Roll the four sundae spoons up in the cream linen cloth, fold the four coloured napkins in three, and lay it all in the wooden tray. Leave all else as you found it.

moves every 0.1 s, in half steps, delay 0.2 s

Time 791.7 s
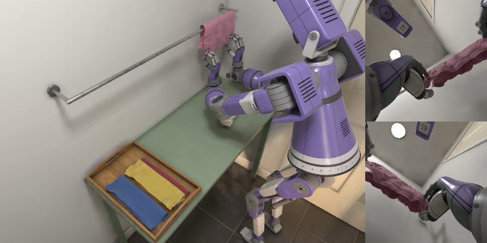C542 R565655591442436550548423458038t515520624i521574625m504574625r487573622e625684526 L530656552442436550452577542038t515479624i521427625m504427625r487426622e543678469

Rt500505500i500496500m500495500r500494500 Lt500494500i500504500m500505500r500505500
hold
Rt500504500i500496500m500495500r500494500 Lt500495500i500504500m500505500r500505500
Rt500503500i500496500m500495500r500494500 Lt500496500i500504500m500505500r500505500
Rt500503500i500496500m500495500r500494500 Lt500496500i500504500m500505500r500505500
Rt500503500i500496500m500495500r500494500 Lt500496500i500504500m500505500r500505500
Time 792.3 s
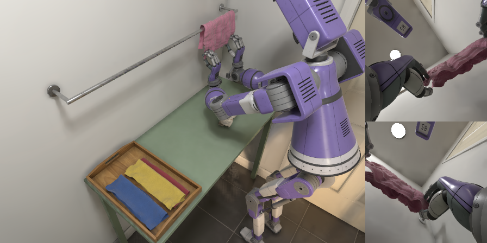C542 R565655591442436550548423458029t515525624i521570625m504568625r487567622e625684526 L530656552442436550452577542027t515474624i521431625m504432625r487431622e543678469

Rt500504500i500496500m500495500r500494500 Lt500496500i500504500m500505500r500505500
Rt500504500i500496500m500495500r500494500 Lt500496500i500504500m500505500r500505500
Rt500504500i500496500m500495500r500494499 Lt500496500i500504500m500505500r500505500
Rt500504500i500496500m500495500r500494499 Lt500495500i500504500m500505500r500505500
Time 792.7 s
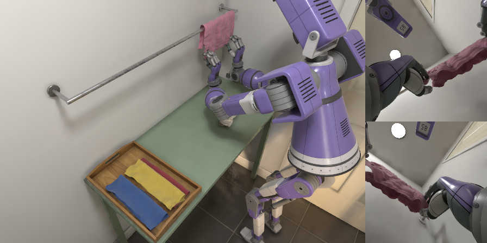C542 R565655591442436550548423458020t515528624i521565625m504562625r487559622e625684526 L530656552442436550452577542017t515469624i521436625m504438625r487438622e543678469

Rt500504500i500496500m500495500r500494500 Lt500495500i500504500m500505500r500505500
Rt500504500i500496500m500495500r500495500 Lt500495500i500504500m500505500r500505500
Rt500504500i500496500m500495500r500495500 Lt500495500i500504500m500505500r500505500
Rt500504500i500495500m500495500 Lt500495500i500504500m500506500r500505500
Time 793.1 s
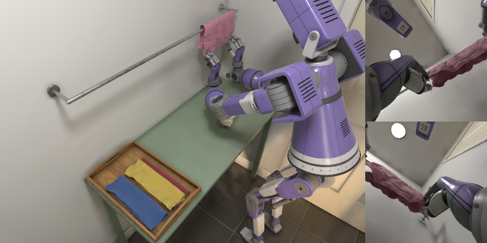C542 R565655591442436550548423458009t515533624i521560625m504556625r487552622e625684526 L530656552442436550452577542005t515463625i521441625m504445626r487444622e543678469

Rt500505500i500495500m500495500 Lt500494500i500504500m500506500r500506500
Rt500505500i500495500m500495500 Li500505500
Rt500505500i500495500 Lt500493499i500506500
Rt500506500i500494499 Lt499497499i500507499
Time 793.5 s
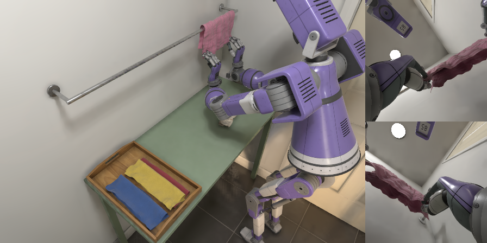C542 R565655591442436550548423458000t515538624i521554625m504550626r487547622e625684526 L530656552442436550452577542000t515459625i521445626m504450627r487451622e543678469

Rt500508499i500494498 Lt499494498m501503498
Rt500506498i499496498 Lt500487496i499508497m501505497
Rt501511496i499493497m501496497 Lt501480494i499510496m501505497
Rt502516494i498490497m501494497 Lt501477493i499512496m501506497
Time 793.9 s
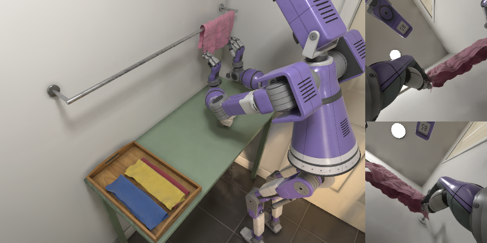C542 R565655591442436550548423458000t515539626i522551626m503548627r487547622e625684526 L530656552442436550452577542000t516461626i521448626m504452627r487453622e543678469

Rt502518493i499489496m501494496
hold
hold
hold
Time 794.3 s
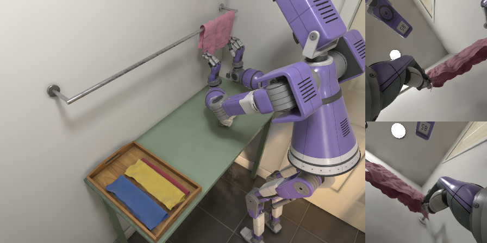C542 R565655591442436550548423458000t515540625i521551626m504548626r487547622e625684526 L530656552442436550452577542000t516459626i522448626m505452626r487453622e543678469

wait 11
R502500498497500497500 L502500498498500498500
R507500494494500493500 L507498492494500493500
R514498489489500488500 L514496487491500488500
R521496485484500483500 L519494482486500483500
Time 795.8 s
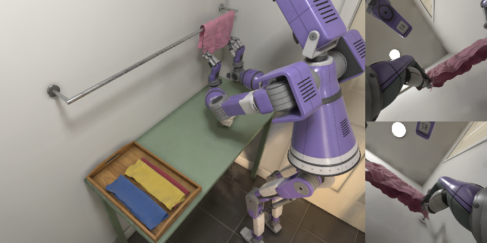C542 R565655591441438551547422459000t515541625i522550626m504548626r487547622e626685525 L530656551441437551453578541000t516459626i522448626m505452626r487453622e543679468

R525494482483500479500e564554447 L520494477481500480500
R527494482481500480500e575546457 L524494476481500478500
R526492480481500478500e578536465 L524492476481500478500e484510456
R526494480480500476500e577528469 L524492476481500478500
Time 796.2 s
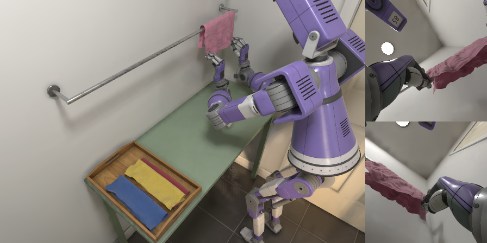C542 R569655588434452558536412468000t515541625i522551626m504549626r487547622e636697514 L534655547434452558464588531000t516459626i522448626m505451627r487453622e538682458

R526492480481500478500e569520471 L523490474481500478500
R524494480479500478500 L523494474481500478500
R525492482481500478500 L524492476481500478500
R525494482481500478500 L522492479481500478500
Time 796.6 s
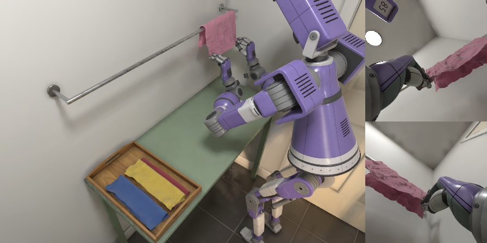C542 R575654584427474563519403483000t515542624i522551626m504549626r487547622e652703507 L538654542427474563480597517000t516458626i522448626m505451627r487453622e535685449

R523492485481500478500 L520492479481500480500
R521494485484500481500 L519494482484500481500
R514496489489500486500 L514496487489500486500
R509498494494500491500 L508498492494500491500
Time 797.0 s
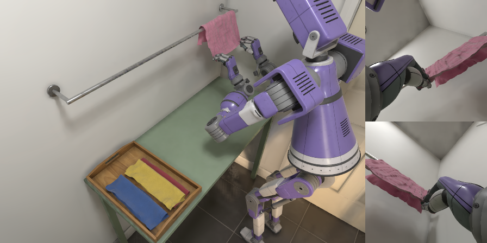C542 R580653580424496565503400498000t515542624i522551626m504549626r487547622e664705502 L543654538425495566496600503000t516458626i523448626m505451627r487453622e536688444

R503500497497500497500 L503498497497500497500
L500498500500500498500
hold
L500500500
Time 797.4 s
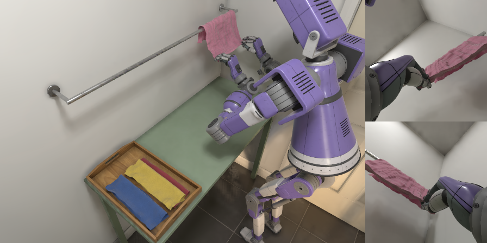C542 R581653579424503565498400502000t515542624i522551626m504549626r487547622e669705502 L545653536425503566502600498000t516458626i523447626m505451627r487453622e538689443

hold
hold
hold
hold
